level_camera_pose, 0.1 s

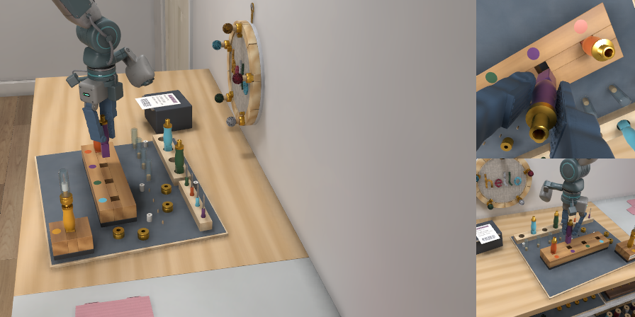R -285 688 1273, 1 100 0, 43 -1 90, 22. Base. Camera 822, 2 51 86, 100 -4 0
R429672568501600500543499590022 B500500500

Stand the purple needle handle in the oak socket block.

R428673567500600500543500590000
